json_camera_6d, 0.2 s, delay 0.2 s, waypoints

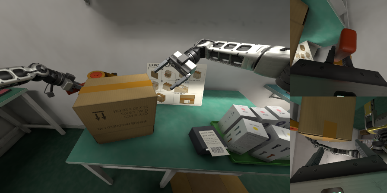R 82 -79 417, -79 61 0, 57 73 -38, 100. L -379 -57 596, 37 22 91, -71 -56 42, 22. Base. Head 0 40. Camera 528, 0 -76 -64
{"right": {"position": [0.082, -0.079, 0.417], "rotation": [0.232, 0.306, 0.923, 0.566, 0.730, -0.384], "gripper": 0.100}, "left": {"position": [-0.379, -0.057, 0.596], "rotation": [-0.598, 0.799, 0.052, -0.712, -0.561, 0.422], "gripper": 0.022}, "base": [0.000, 0.000, 0.000], "head": [0.001, 0.700]}

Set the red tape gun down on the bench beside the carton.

{"right": {"position": [0.092, -0.055, 0.450], "rotation": [0.160, 0.551, 0.819, 0.435, 0.705, -0.560], "gripper": 0.100}, "left": {"position": [-0.349, -0.025, 0.636], "rotation": [-0.518, 0.855, 0.020, -0.742, -0.460, 0.488], "gripper": 0.000}, "base": [0.000, 0.000, 0.000], "head": [0.004, 0.700]}
